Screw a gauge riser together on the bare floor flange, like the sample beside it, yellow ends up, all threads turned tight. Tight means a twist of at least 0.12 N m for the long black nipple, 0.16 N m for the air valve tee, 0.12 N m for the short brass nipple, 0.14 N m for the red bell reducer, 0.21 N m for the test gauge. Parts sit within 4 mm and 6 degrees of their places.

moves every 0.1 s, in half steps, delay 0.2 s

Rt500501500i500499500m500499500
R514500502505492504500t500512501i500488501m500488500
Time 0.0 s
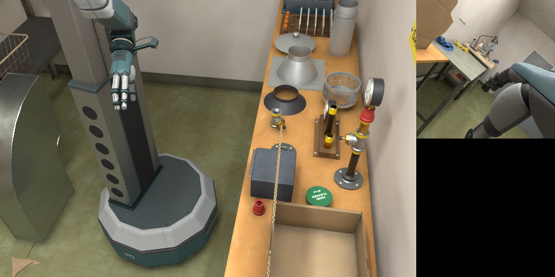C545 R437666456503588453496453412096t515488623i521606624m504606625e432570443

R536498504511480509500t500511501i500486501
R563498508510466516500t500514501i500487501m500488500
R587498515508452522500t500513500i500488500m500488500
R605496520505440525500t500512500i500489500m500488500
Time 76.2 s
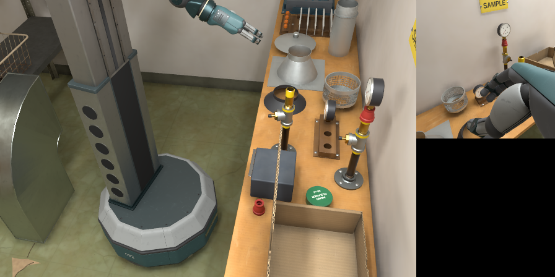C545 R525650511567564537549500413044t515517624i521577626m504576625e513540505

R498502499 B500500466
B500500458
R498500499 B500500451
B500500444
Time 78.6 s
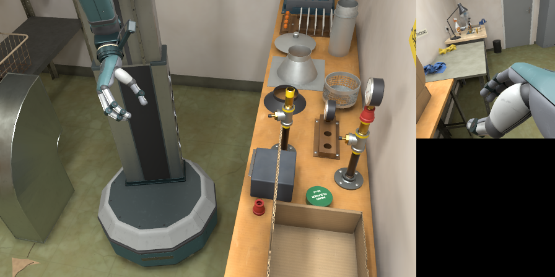C545 R446650429563564457443500418044t515517624i521577626m504576625e437540436

R502500501 B500500491
R502500501 B503500498
B511500501
B522500502
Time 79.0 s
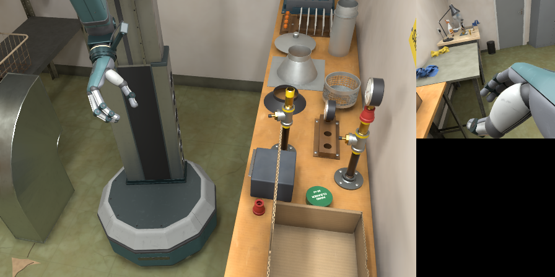C545 R442650428561564454440500420044t515517624i521577626m504576625e431540435

B534500503
B543500504
B551500504
B558500504
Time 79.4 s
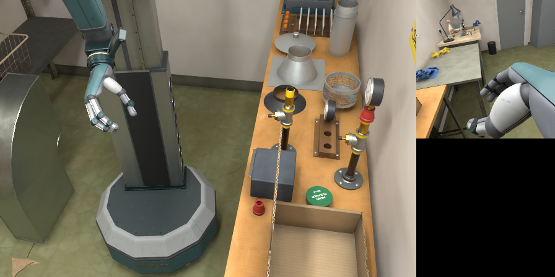C545 R442650417561564454440500420044t515517624i521577626m504576625e432540426

B562500505
B564500505
B565500504
B564500504
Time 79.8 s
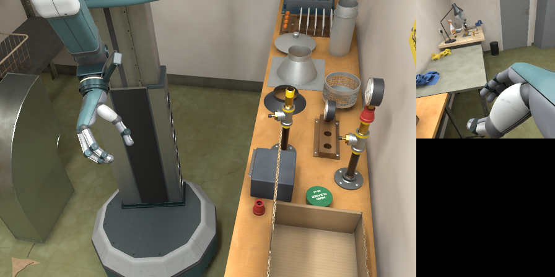C545 R444650391562564455441500419044t515517624i521577626m504576625e433540402

B561501505
B555501504
B548500502
B540500500
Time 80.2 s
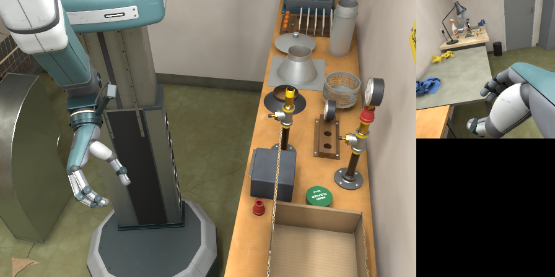C545 R447650364563564456443500418044t515517624i521577626m504576625e436540374

B530500502
B519500502
B508500501
hold
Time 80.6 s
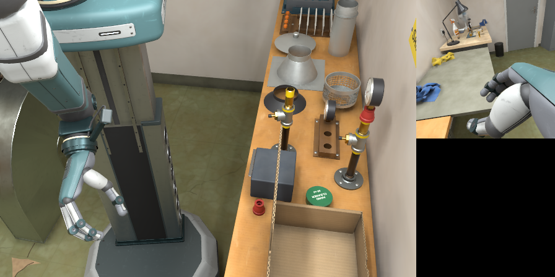C545 R448650347563564457443500418044t515517624i521577626m504576625e437540356

hold
hold
hold
R515512510500496500500
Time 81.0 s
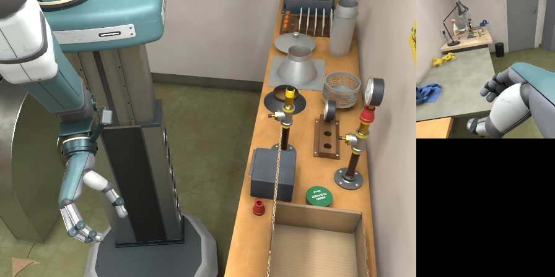C545 R448650347563564456443500418044t515517624i521577626m504576625e437540354

R531526526498490499500
R548540540498484499500
R558550549498478499500
R570558556498472499500
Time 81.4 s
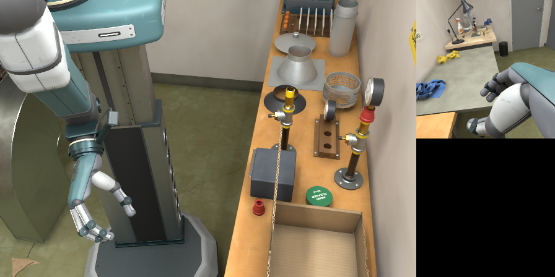C545 R451653350565564459446500416044t515517624i521577626m504576625e441545354

R577564561500470497500
R580566564500468497500
R580566564500466497500
R578566563500466497500
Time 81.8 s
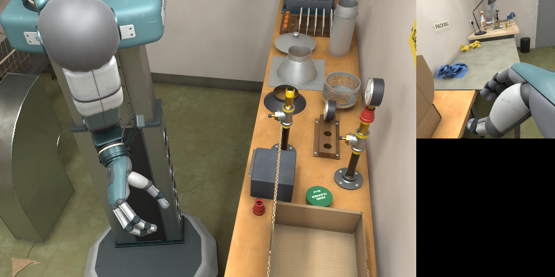C545 R468667364574562474466500406044t515517624i521577626m504576625e457562359

R578566563501466498500
R579566561501466498500
R582568561500468497500
R581566559500468497500
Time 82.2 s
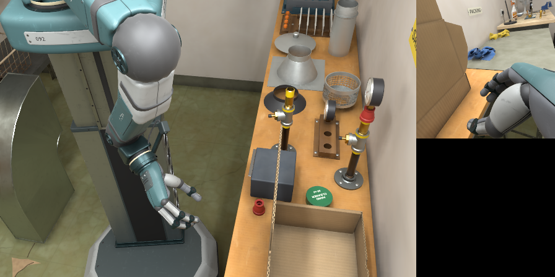C545 R486682378579561493491500400044t515517624i521577626m504576625e474576372

R574560554501472498500
R547538534500482500500
R517512514
hold
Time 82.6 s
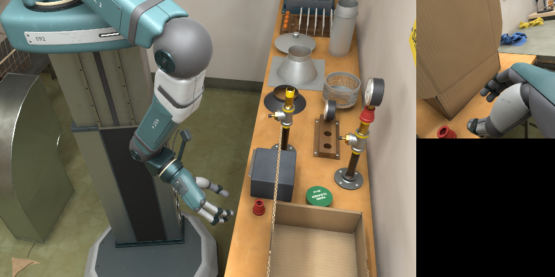C545 R502695390580559510513500401044t515517624i521577626m504576625e486587389

hold
hold
hold
hold
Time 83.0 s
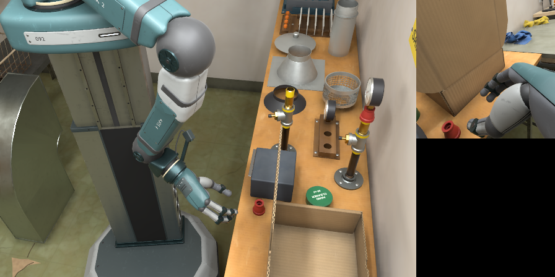C545 R503696391579560511515500401044t515517624i521577626m504576625e487588391

R498498499e503500497
Re507500495
Re507502498
hold
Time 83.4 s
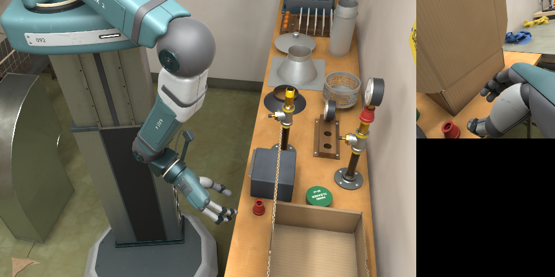C545 R503696391579560511514500401044t515517624i521577626m504576625e487588391

Re509504495
Re508502496
Re508504496
Re508504496
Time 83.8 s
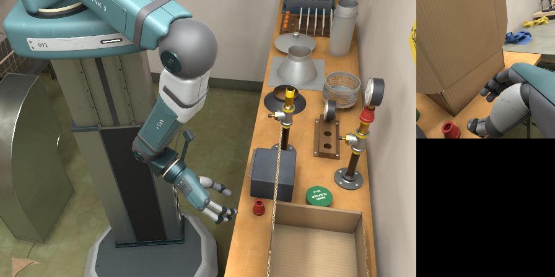C545 R503696391579560511514500401044t515517624i521577626m504576625e488588390

Re508502496
Re507502495
Re507502495
Re507502495
Re507502495
Re507502495
Re507502495
Re507502495
R500498500e505500497
Re507502495
Re507502498
R500500500
